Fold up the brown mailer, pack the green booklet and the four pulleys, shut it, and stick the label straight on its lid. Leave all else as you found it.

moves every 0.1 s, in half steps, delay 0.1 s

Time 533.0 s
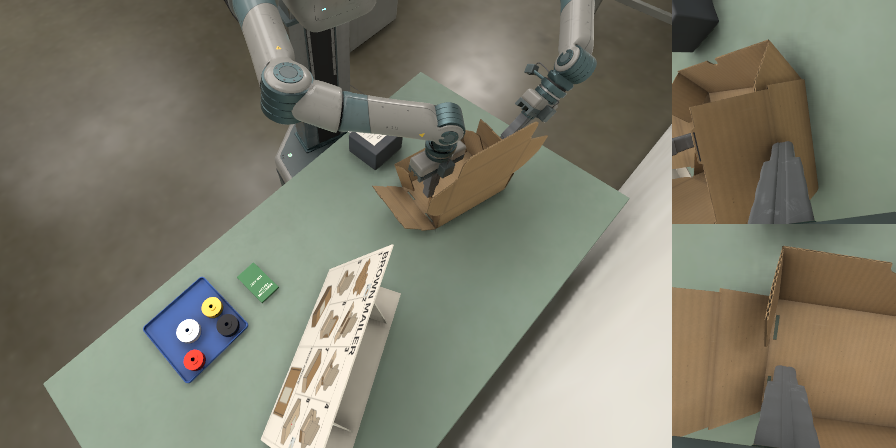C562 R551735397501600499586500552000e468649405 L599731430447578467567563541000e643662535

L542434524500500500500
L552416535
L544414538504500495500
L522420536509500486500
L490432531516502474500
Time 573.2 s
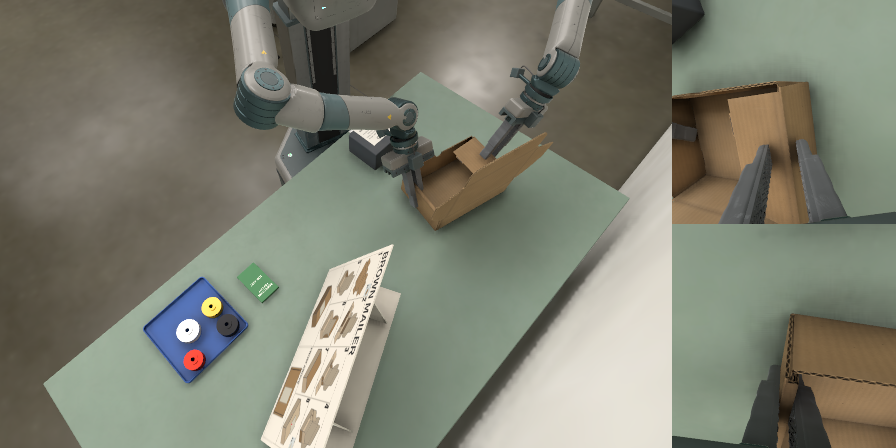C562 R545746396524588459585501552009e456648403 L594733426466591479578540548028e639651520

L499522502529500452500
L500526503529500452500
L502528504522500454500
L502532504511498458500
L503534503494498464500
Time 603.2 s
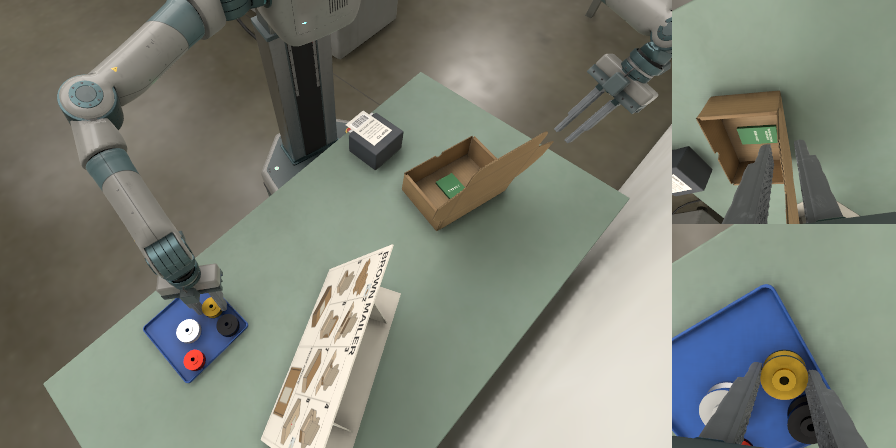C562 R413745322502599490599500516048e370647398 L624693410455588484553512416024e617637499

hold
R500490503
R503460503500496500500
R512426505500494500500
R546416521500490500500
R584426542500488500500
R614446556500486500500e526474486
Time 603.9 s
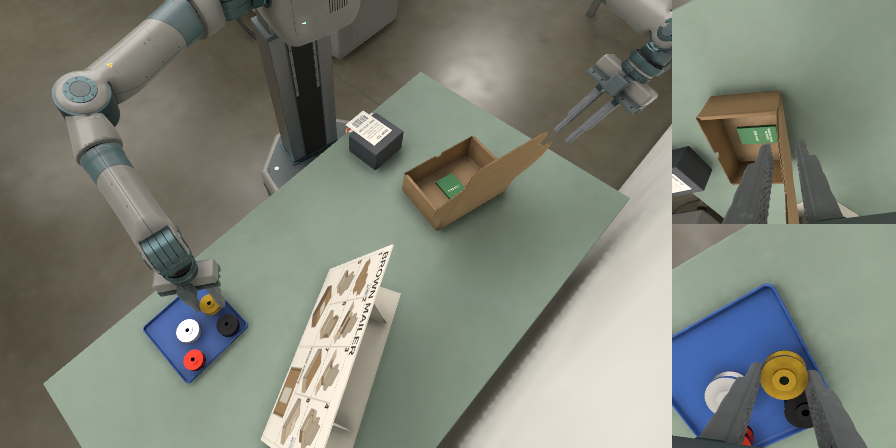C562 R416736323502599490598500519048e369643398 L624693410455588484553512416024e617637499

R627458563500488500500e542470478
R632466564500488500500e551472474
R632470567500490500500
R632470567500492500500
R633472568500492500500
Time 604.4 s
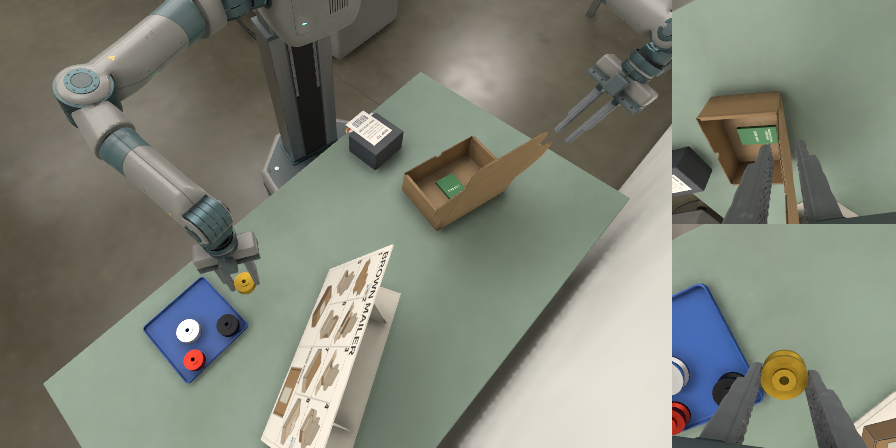C562 R438729334503599490596500527048e375639396 L624693410455588484553512416024e617637498

R633474568501492499500e579482467
R633476568501492499500e588480467
R633476565501494499500e591478469
R634476566500494500500e594480472
R633476568500494500500e604482473
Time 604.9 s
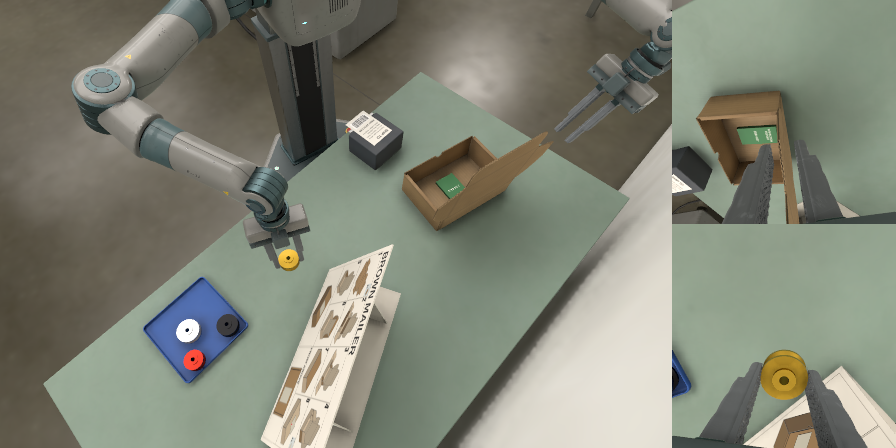C562 R467724347503599490595500532048e392634389 L624693410455588484553512416024e617637499

R633476568500494500500e609484476
R632478567501494499500e611484480
R632480567501492499500e615486484
R633480565e620488488
R633480565500492500500e623490493
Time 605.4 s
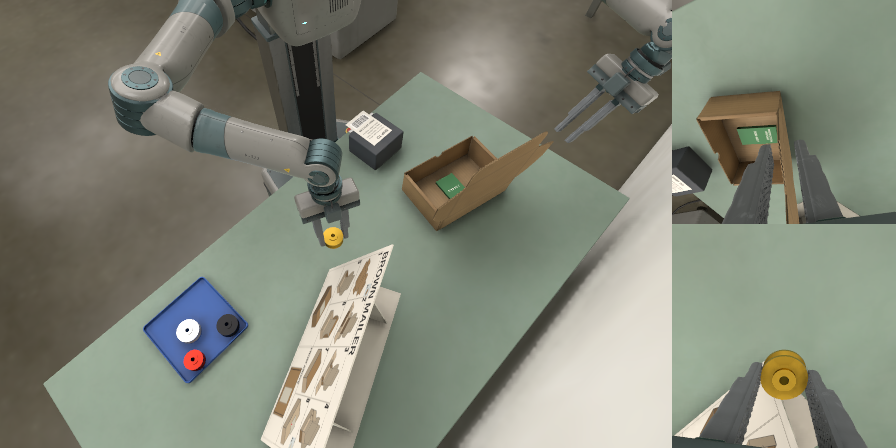C562 R494720360503599491593500536048e414630385 L625693410455588484553512416024e618637499

R633482565499494499500e624494498
R632482567499492499500e628496503
R634484566e628498509
R633484565501492499500e632498516
R633486565501492499500e633502521
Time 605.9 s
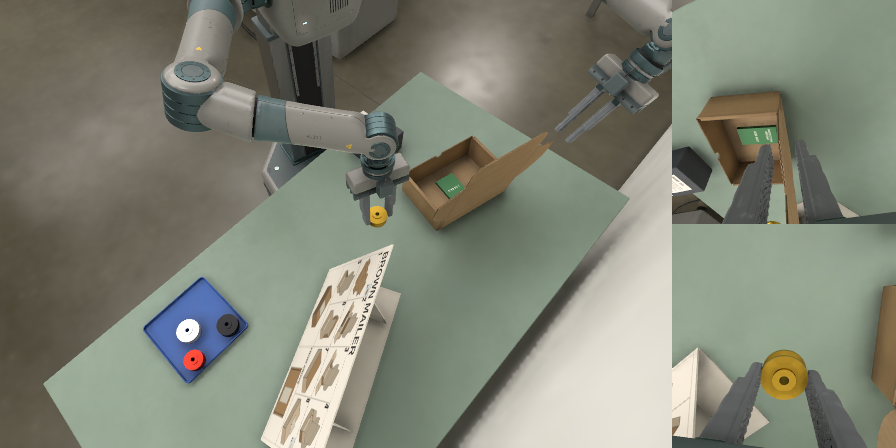C562 R521717373504599490592500540047e438628386 L625693410455588484553512416024e618637499

R633488565500492500500e631504528
R633490565499492499500e632508534
R634492564499490499500e633514541
R634498561500488497500e631518547
R628508558500486497500
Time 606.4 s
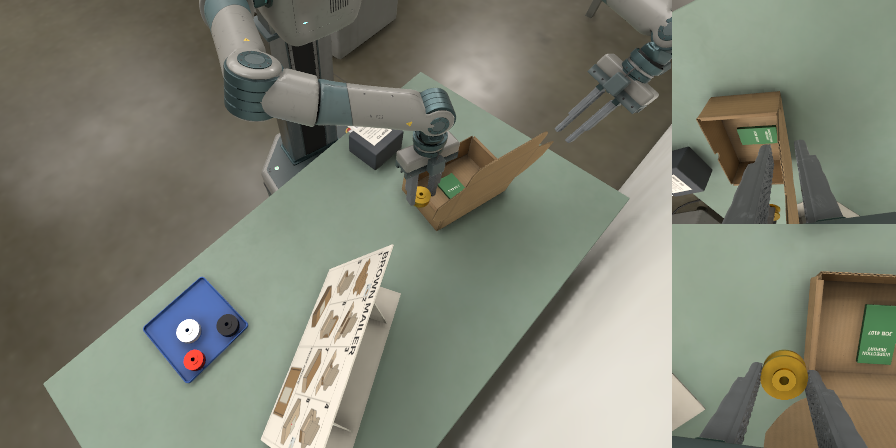C562 R548715385504600491589501546048e464629392 L625693410455588484553512416024e618637499

R599538542499486499500
R568572527499488499500
R533594511
R511604502e527570509
R500604500e519568506
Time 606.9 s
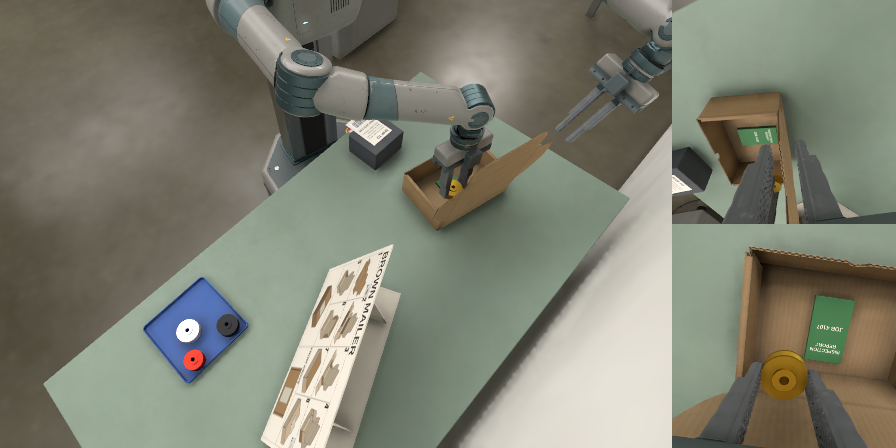C562 R565726392505600491585500552048e479639398 L625693411455588484553512416024e618637499

R499600501e516564506
R497582503
R497560500
R497534500
hold
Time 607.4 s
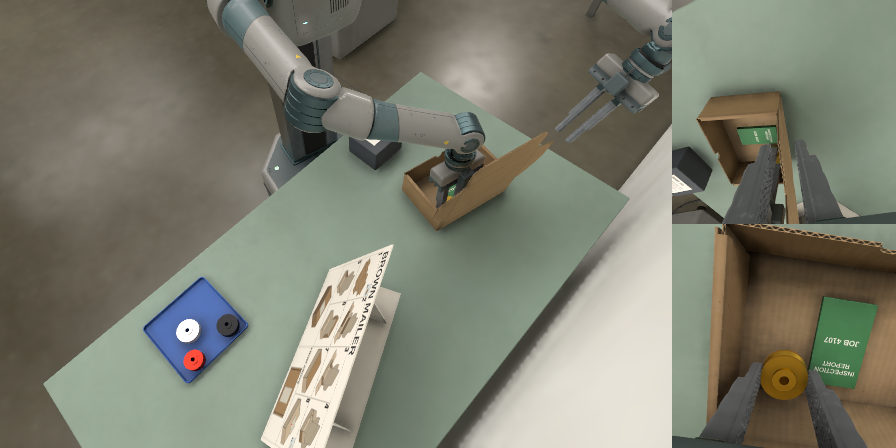C562 R565744392505599491585500553048e481649399 L625693410455588484553512416024e618637499

hold
hold
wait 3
R493498499
hold
hold
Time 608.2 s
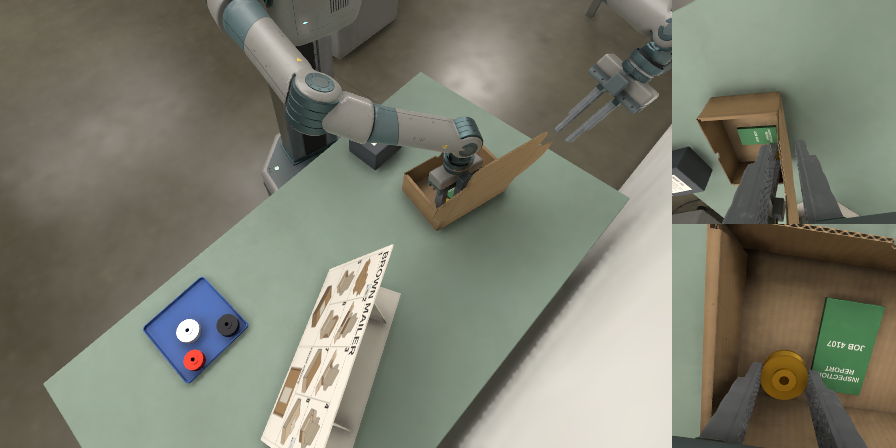C562 R565745392505599491585500553048e480649399 L625693410455588484553512416024e618637499

R496496502
R496496502
hold
hold
R496494502500500500515
R497484500
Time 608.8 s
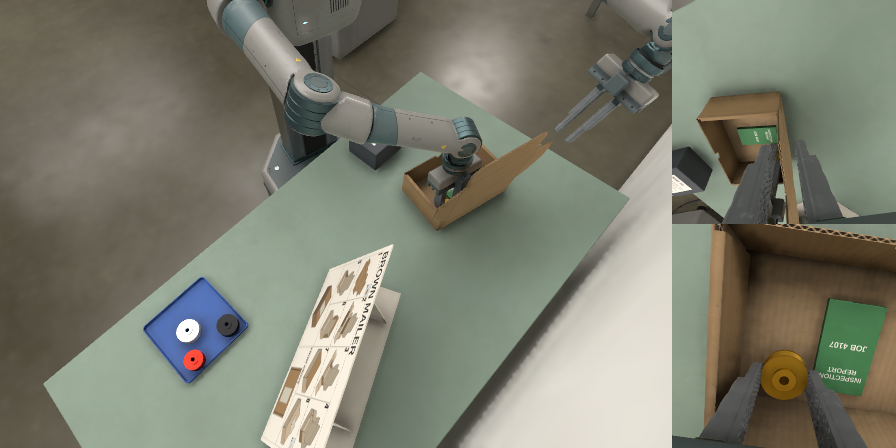C562 R564745391505599491585500553050e480649399 L625693410455588484553512416024e618637499

R499444501
R497402500e491444498
R491372498e483424495
R478368491499500499500e471422490
R445400471e444442476
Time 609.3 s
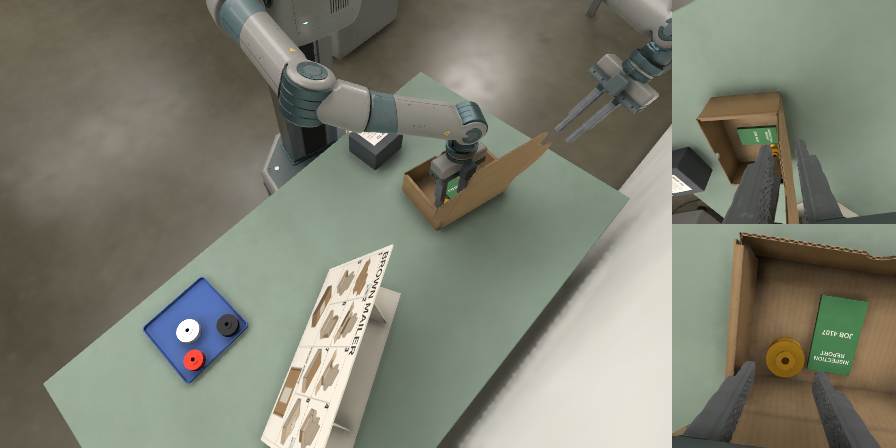C562 R564731391506599491585500553062e479641398 L625693410455588484553512416024e618637499

R410438450497500497500e409460460
R382472433e389480452
R369488426e379486454
R367494426499500499500
R367496426
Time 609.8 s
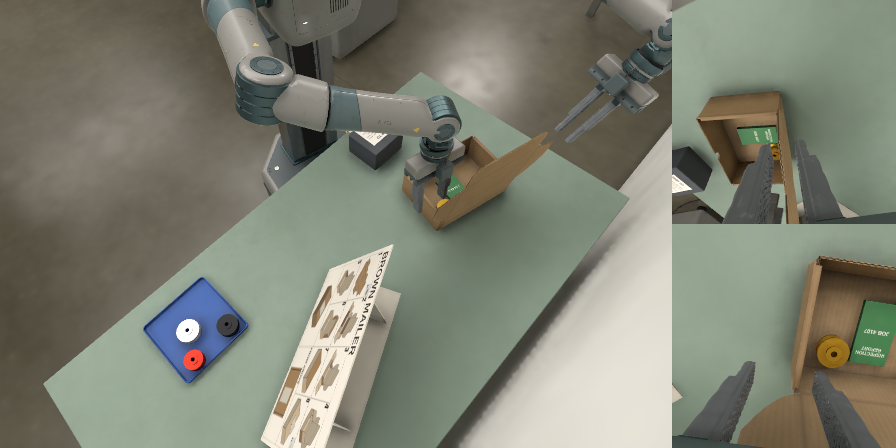C562 R546720380507599489585500553062e461632391 L625693410455588484553512416024e618637499

R368498428
R367500426e382504478
R367502426497500500500e382506484
R367502426e384502491
R367504426e388508495
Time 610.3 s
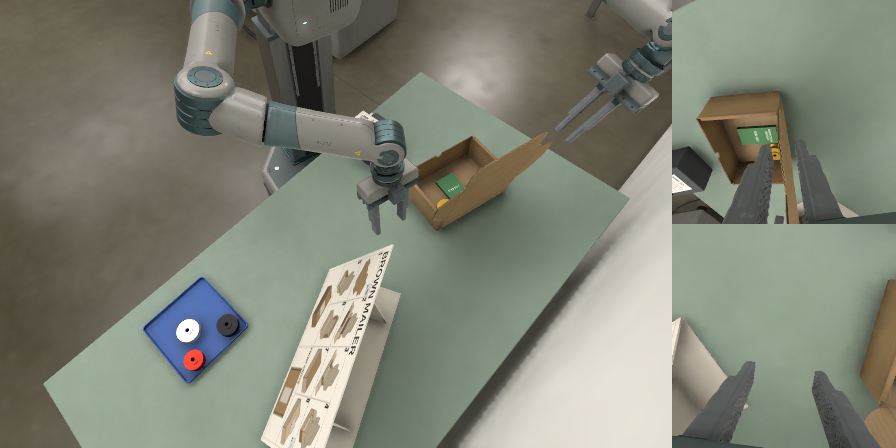C562 R517721364508599488585500553062e430631384 L625693410455588484553512416024e618637499

R367504426e391508500
R368504425
R368504428499500499500
R368506428
R368506428e404516515
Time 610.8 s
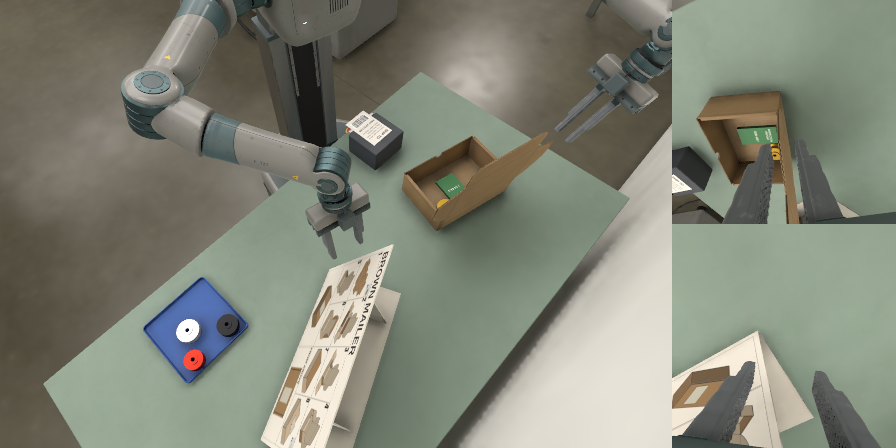C562 R494722350509599487585499553062e412633385 L625693410455588484553512416024e618637499

R367506426497500500500e413512518
R369506426
R368508428497500500500
R369508426
R369508426e437522521
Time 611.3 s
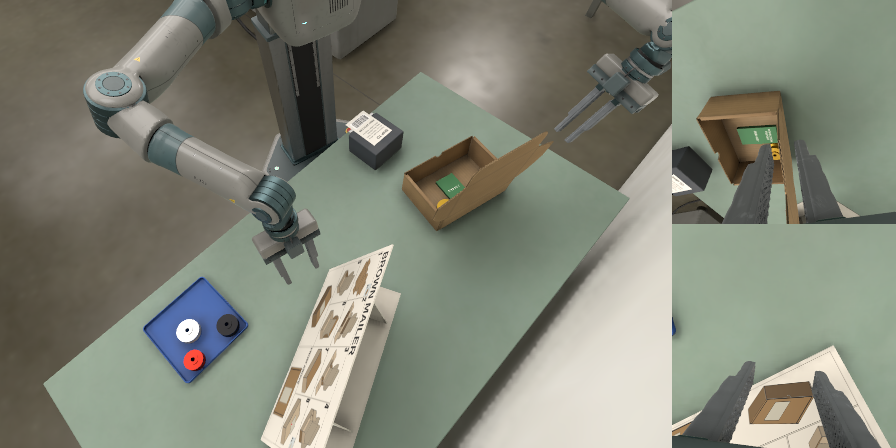C562 R468723336509599486585499553062e392636388 L624693410455588484553512416024e618637499

R369508426497500500500e447518519
R368510428e453518519
R368512428496500499500e462516514
R369514426
R375520429496502499500
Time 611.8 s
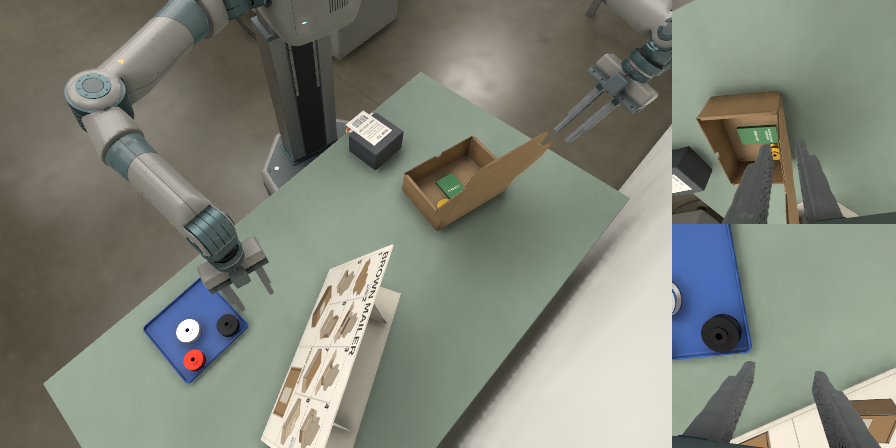C562 R442726320510598485585499553062e380640393 L624693410455588484553512416024e618637499

R397544444496502499500
R425568458
R455562478496500499500
hold
R493510499
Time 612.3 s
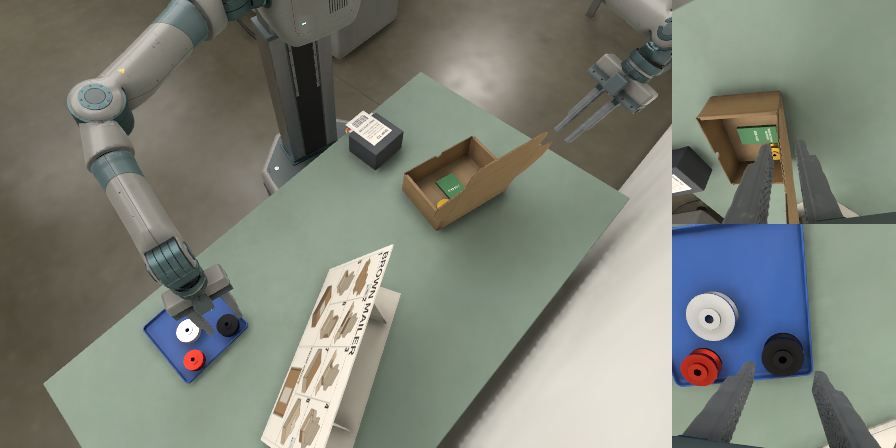C562 R425736310511598484585499553062e377646394 L624693410455588484553512416024e617637499

hold
R500498503499500501500
hold
hold
R500518503500500500506
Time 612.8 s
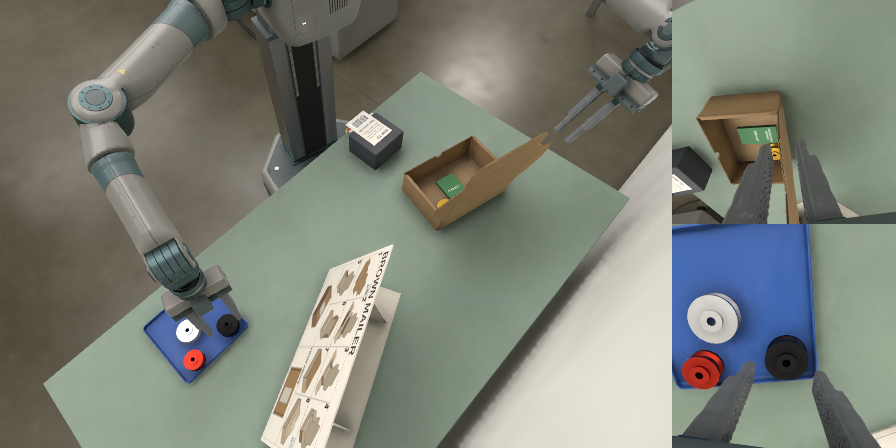C562 R424737310511598483585500553062e377647394 L624693410455588484553512416024e617637499

R499536501
R499544501
R499540501e519518491
Re517510491
R500510503
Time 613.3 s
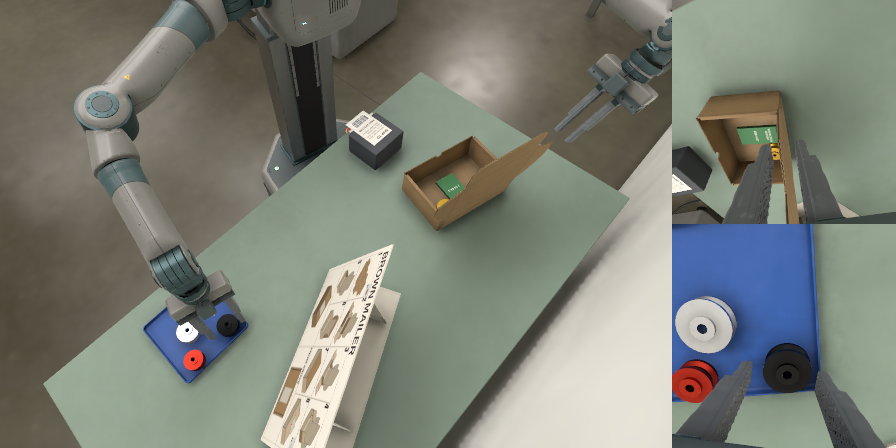C562 R424744310511598483585499553068e378650393 L624693410455588484553512416024e617637499

hold
hold
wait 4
R503496506
hold
R503496506
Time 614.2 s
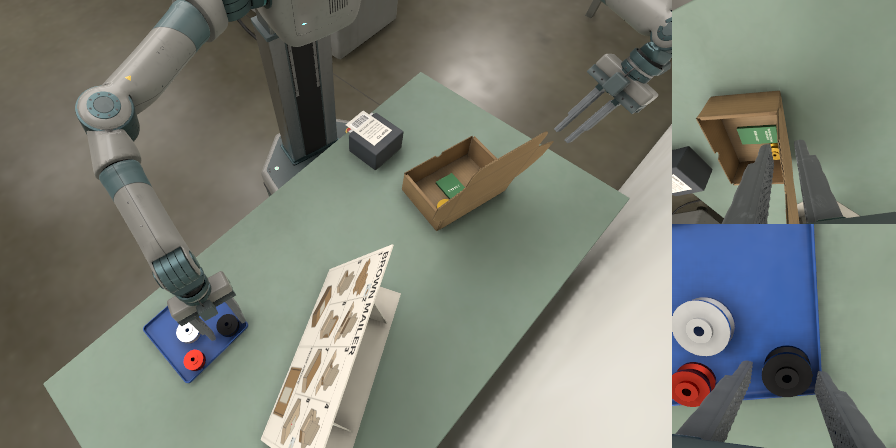C562 R424745310511598483585500553068e379650393 L624693410455588484553512416024e617637499

hold
hold
hold
R501496501500500500474
hold
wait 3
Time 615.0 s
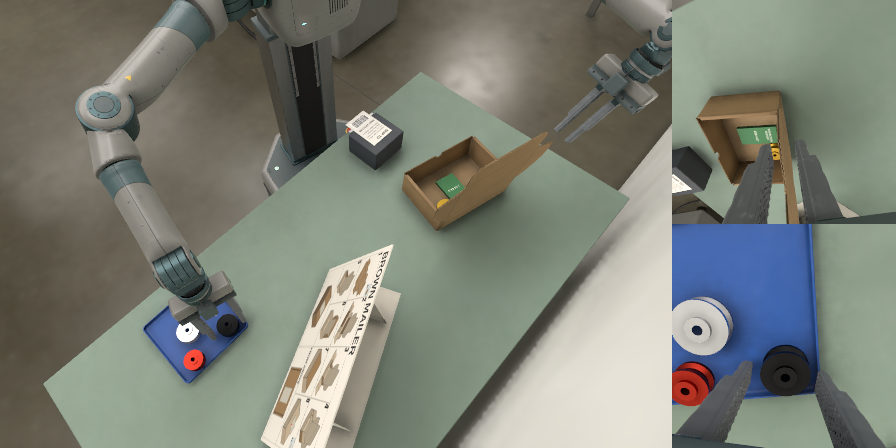C562 R424745310511598483585500553068e379650393 L624693410455588484553512416024e617637499

hold
R502484504
R503448506
R519418515500500500490
R551410536
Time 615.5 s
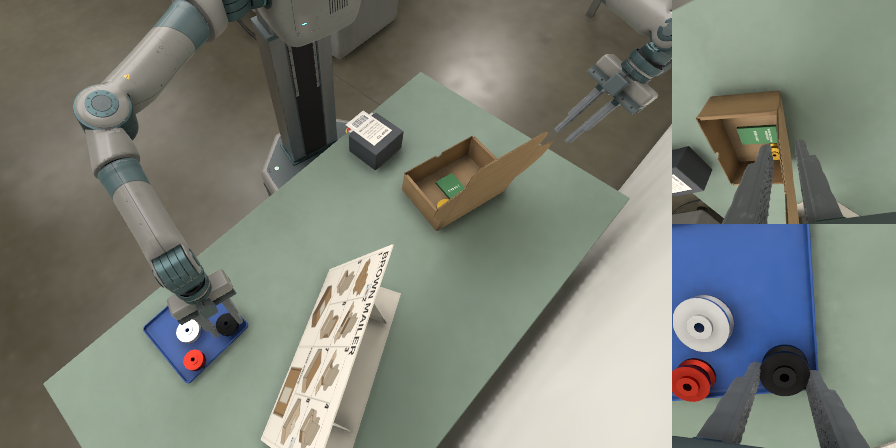C562 R425739310511598483585500553050e377648394 L624693410455588484553512416024e617637499

R585422559e501460501
R606440573e513464495
R617452580e526464489
R621460581
R621464581
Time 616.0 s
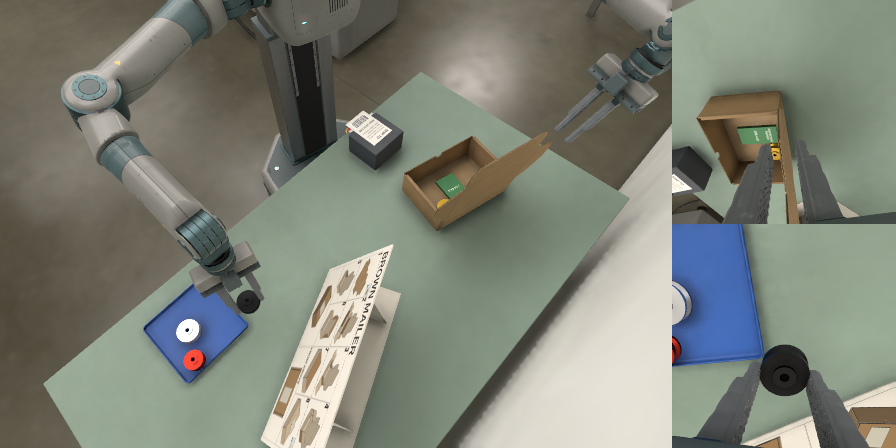C562 R442728322511598482585500553050e377641394 L624693410455588484553512416024e617637499

R622464583
R622468583e559476478
R624468581e564474477
R624472581500500500500e574474476
R624474581e582478475
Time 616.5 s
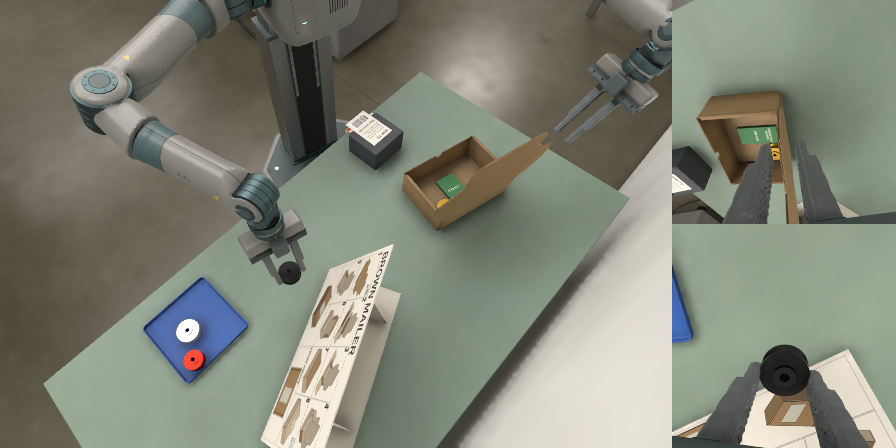C562 R466722337511598482585500553050e386636391 L624693410455588484553512416024e617637499

R624476581e587480476
R624476581e597480477
R625478582e600480480
R625478582e608482483
R625480580e613482487
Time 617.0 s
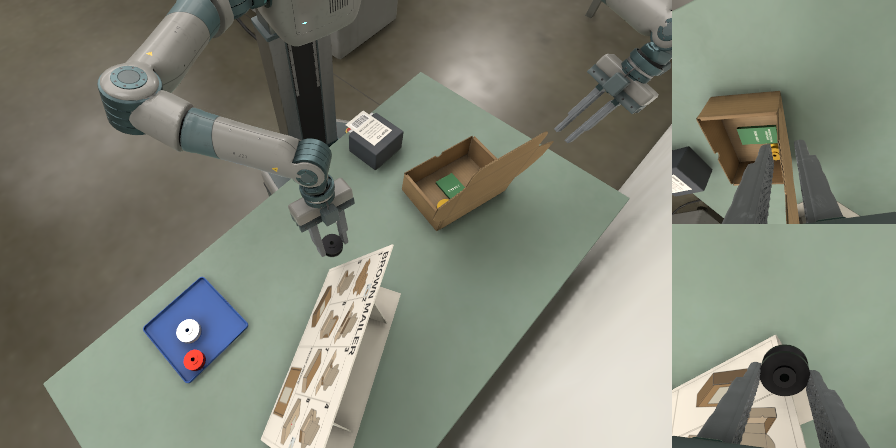C562 R491718353511598482585500553050e402631387 L624693410455588484553512416024e618637499

R625482580e617484491
R626484578e622488495
R626486578e623494499
R626488578e626496505
R626490578e631494511
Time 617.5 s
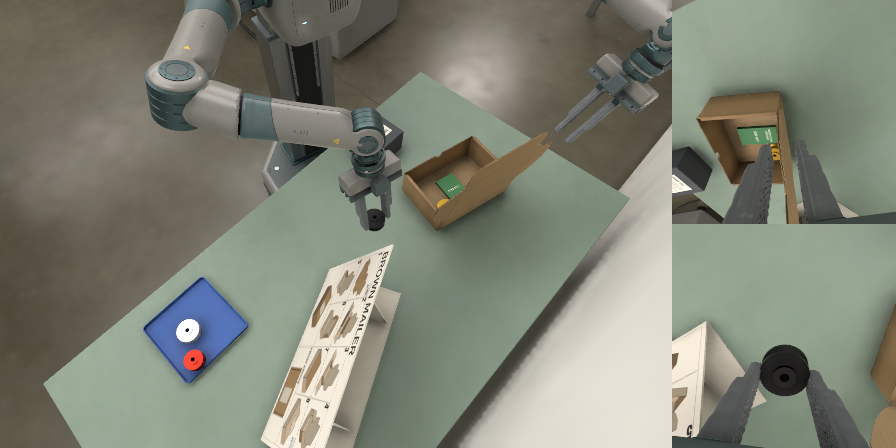C562 R517715368511598482585500553050e425628385 L625693410455588484553512416024e618637499

R628490577e631498517
R628492577e633500524
R626494575e633506530
R628496574e632506537
R628498574
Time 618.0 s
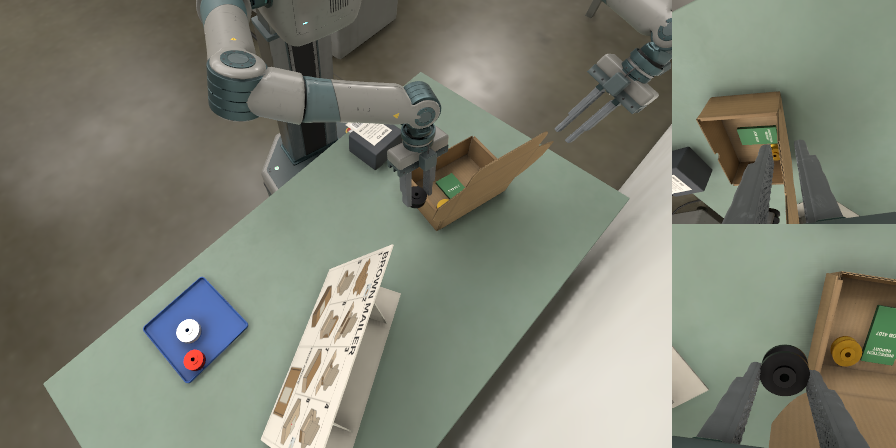C562 R545714384510598483585500553050e455626390 L625693410455588484553512416024e618637499

R629500572
R629504572
R628508571e629526564
R629510570e626528572
R627512568e631534582
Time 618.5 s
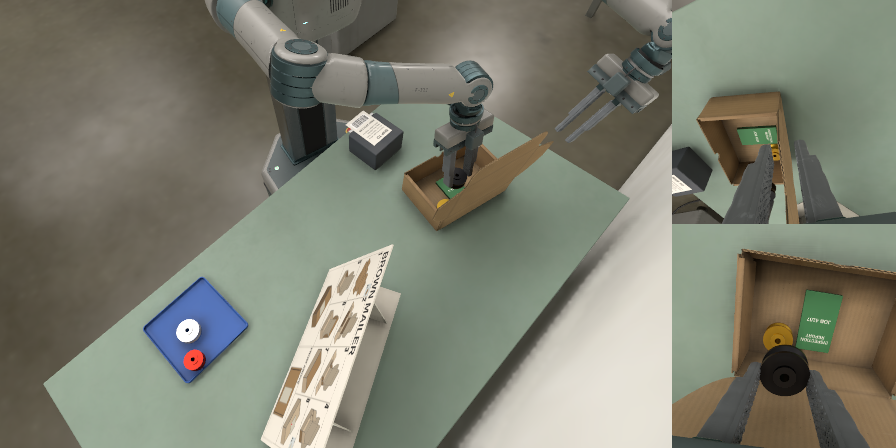C562 R571715398510598483585501553050e481630401 L625693410455588484553512416024e618637499

R620522561e618542584
R598544550
R568570535
R536590520
R514600508
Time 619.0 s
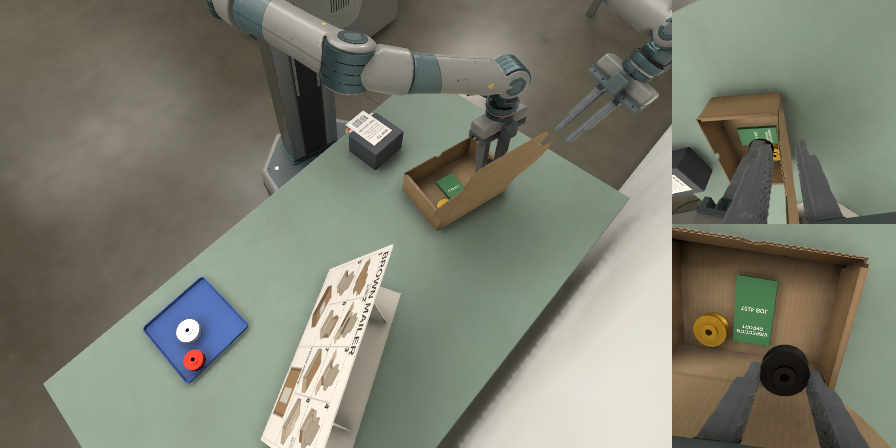C562 R590723407510598483585501553050e498637413 L625693411455588484553512416024e618637499

R501602501
R497594500e515568514
R496576502e510554512
R496552502e510534512
Re506520508
